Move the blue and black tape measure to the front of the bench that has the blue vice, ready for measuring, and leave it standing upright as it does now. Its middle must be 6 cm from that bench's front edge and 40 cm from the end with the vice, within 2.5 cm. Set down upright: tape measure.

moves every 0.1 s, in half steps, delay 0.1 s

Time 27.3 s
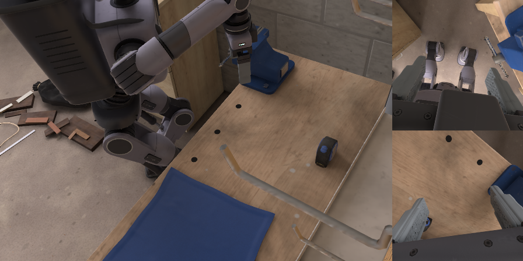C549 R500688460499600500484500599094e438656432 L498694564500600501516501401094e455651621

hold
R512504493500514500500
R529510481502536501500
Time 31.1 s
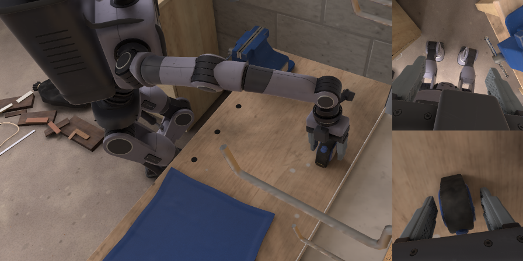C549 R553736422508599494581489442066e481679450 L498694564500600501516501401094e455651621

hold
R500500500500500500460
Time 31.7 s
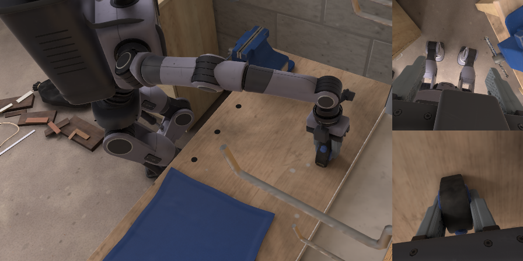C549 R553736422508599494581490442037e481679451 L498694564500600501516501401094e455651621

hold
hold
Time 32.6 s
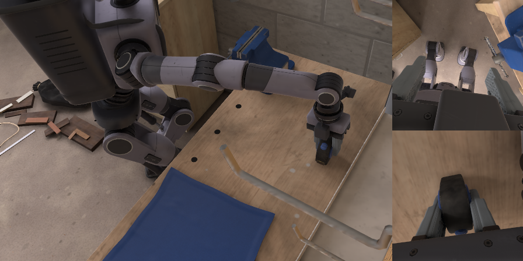C549 R553730423508600494581490442037e478673450 L498695564500600501516501401094e455651621

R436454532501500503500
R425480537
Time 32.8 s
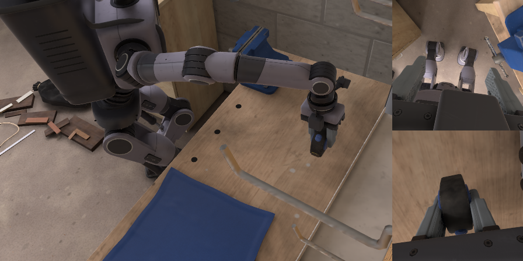C549 R546723426508599494581490442037e470664446 L498694564500600501516501401094e455651621

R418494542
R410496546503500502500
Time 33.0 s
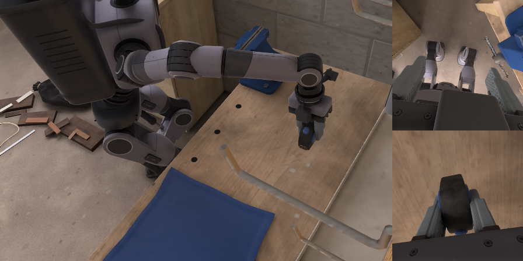C549 R538722430507600494581491442032e460658443 L498695564500600501516501401094e455651621

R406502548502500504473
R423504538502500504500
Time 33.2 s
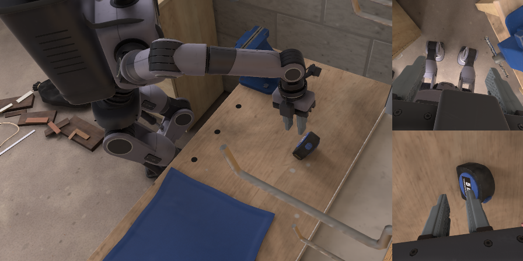C549 R528722435507600495581492441027e451654440 L498694564500600501516501401094e455651621

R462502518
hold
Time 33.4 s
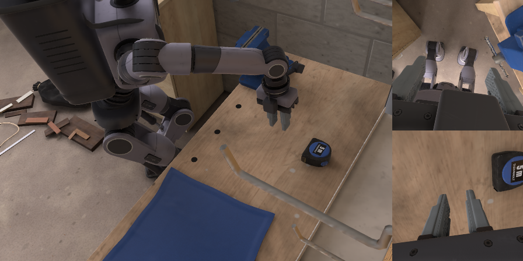C549 R520722439506600496581492441006e446652438 L498694564500600501516501401094e455651621

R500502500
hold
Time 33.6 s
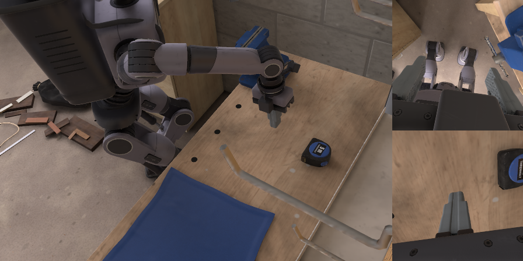C549 R520722439506600496581493441000e447653438 L498695564500600501516501401094e455651621

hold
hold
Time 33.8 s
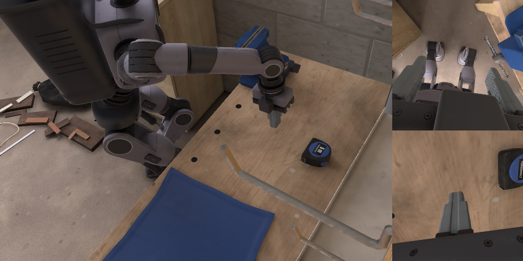C549 R520722439505600496581493441000e447653438 L498694564500600501516501401094e455651621

R512490493500512500540e510506499
R523480487502526501540e522512500
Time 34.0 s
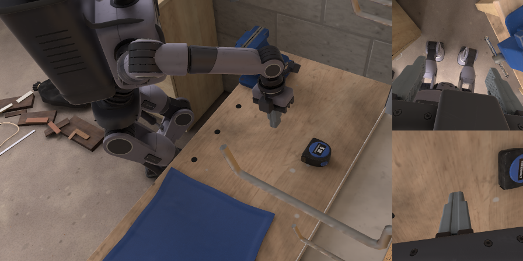C549 R520722439505600496580494440000e447653438 L498694564500600501516501401094e455651621

R534486482503548502540e536510511
R539496478503568502540e546516514
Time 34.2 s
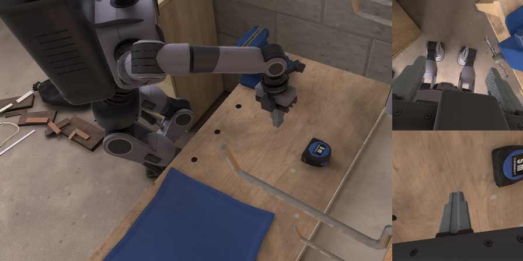C549 R524720437504600496572494430000e451654439 L498694564500600501516501401094e455651621

R541498477503576502540e551518517
R543500475503576502540e551522517
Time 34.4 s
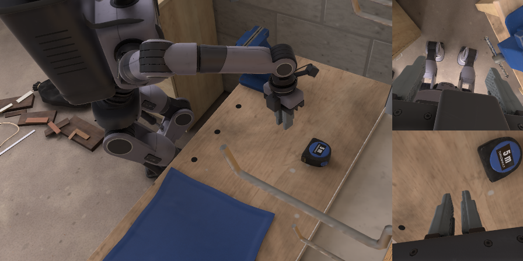C549 R528719434502600496550496413040e457656441 L498694564500600501516501401094e455651621

R543500478502576501540e553526518
R541502477502576501524
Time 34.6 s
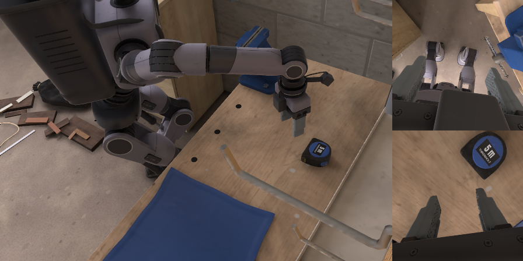C549 R533719432500600497523497403080e463659443 L498694564500600501516501401094e455651621

R543502475503576499500
R543502478503574499500
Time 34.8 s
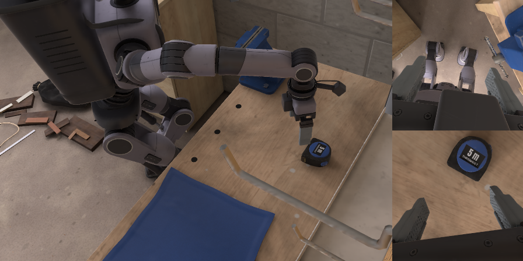C549 R537719429499600498494498400094e469663446 L498694564500600501516501401094e455651621

R540502479503568499500
R535500480503560499500
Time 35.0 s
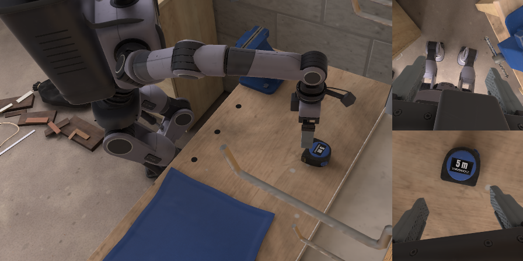C549 R542719427499600499466499406094e475668450 L498694564500600501516501401094e455651621

R520500487501538498500
R508500496
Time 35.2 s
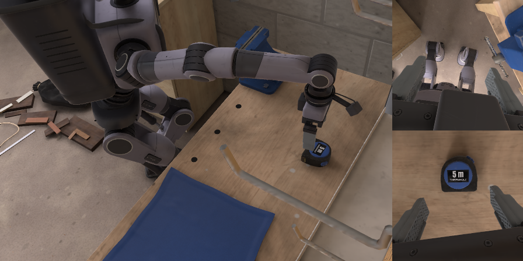C549 R546720425499600500448500415094e480673452 L498694564500600501516501401094e455651621

hold
hold
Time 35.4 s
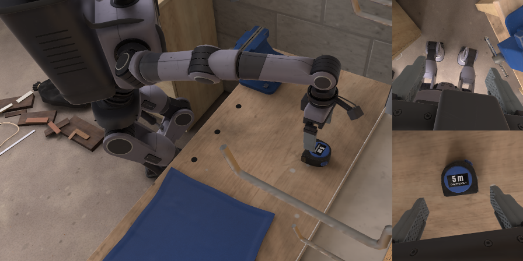C549 R546719425500600500446500416094e480673452 L498694564500600501516501401094e455651621

R501520498500502500500
R502540497
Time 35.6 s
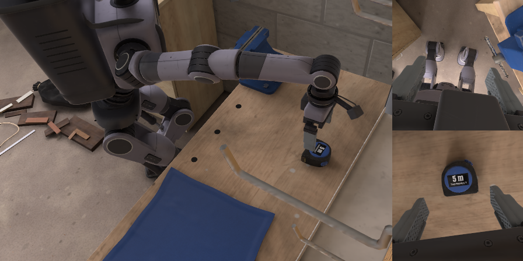C549 R546720425500600500446500416094e479673452 L498694564500600501516501401094e455651621

R503558495500504500500
R502566497500504500500
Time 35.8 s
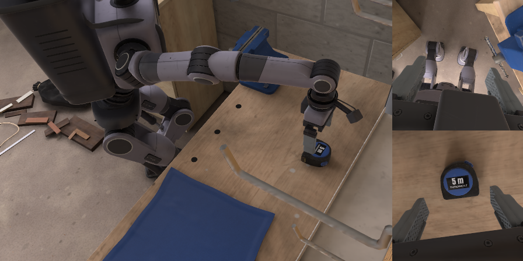C549 R546725424500600500445500417094e479674451 L498694564500600501516501401094e455651621

R502564497501504498500
R502554497
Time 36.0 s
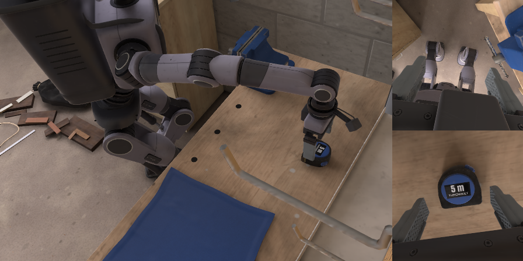C549 R546733424500600500443500418094e479676449 L498694564500600501516501401094e455651621

R501542498
R501528498500500500500
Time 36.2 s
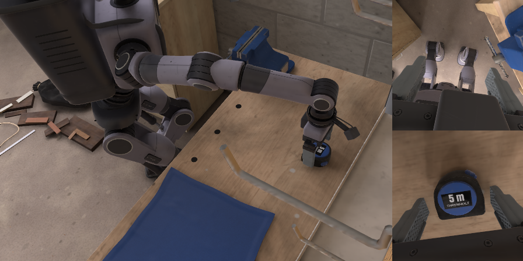C549 R546738424500600500443500418094e479677449 L498694564500600501516501401094e455651621

R501514498
hold
